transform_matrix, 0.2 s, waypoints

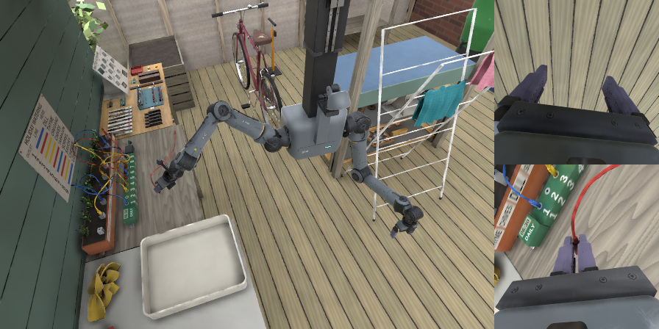R 157 -878 885, -18 -65 -74, -75 58 -33, 12. L 494 392 442, 0 0 -100, 0 100 0, 94. Base. Camera 1119 -518 1976, -67 8 -74, 20 98 -9
right matrix: -0.640 -0.747 -0.177 0.157 -0.491 0.576 -0.653 -0.878 0.590 -0.331 -0.736 0.885; gripper: 0.012
left matrix: -1.000 0.000 0.000 0.494 0.000 1.000 0.000 0.392 0.000 0.000 -1.000 0.442; gripper: 0.094
base: 0.000 0.000 0.000

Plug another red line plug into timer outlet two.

right matrix: -0.401 -0.907 -0.129 0.144 -0.468 0.324 -0.822 -0.920 0.787 -0.270 -0.554 0.899; gripper: 0.000
